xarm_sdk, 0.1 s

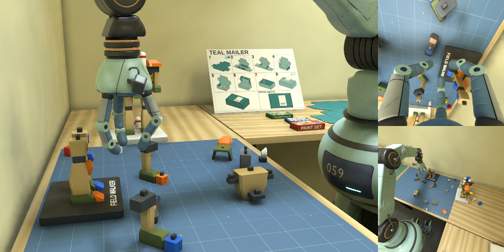R 582 -28 917, -2 -2 -100, 84 -54 0, 37, tips 0 -26 147, 23 13 146, -23 14 146. Base. Camera 776 585 1099, -45 -86 -23, -89 46 0
arm.set_servo_cartesian([582.3, -27.6, 916.7, -179.8, 1.2, 57.2])
arm.set_gripper_position(220)
arm.move_thumb(0.0, -26.3, 146.6)
arm.move_index(22.7, 13.4, 146.5)
arm.move_middle(-22.6, 13.9, 146.1)
base.move(0.0, 0.0, 0.0)

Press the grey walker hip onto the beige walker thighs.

arm.set_servo_cartesian([554.0, -10.5, 879.6, -179.7, 0.2, 61.2])
arm.set_gripper_position(226)
arm.move_thumb(0.0, -26.0, 146.7)
arm.move_index(23.0, 13.8, 146.6)
arm.move_middle(-23.4, 13.9, 147.0)
base.move(0.2, 0.2, 0.0)
